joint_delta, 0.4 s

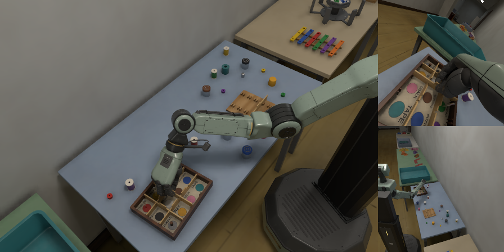R joints 21 45 59 33 -80 -52, 790 -140 67, 3 6 -100, 85 53 5, 0, tips 20 47 148, 30 65 149, 8 65 149, -13 51 67. Torso joints 615. Base. Camera 916 355 1025, -25 -59 -77, -90 43 -4

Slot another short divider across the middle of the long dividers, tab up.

R500497497501506496500t502517494i499492497m499493497r500499501 B500500500
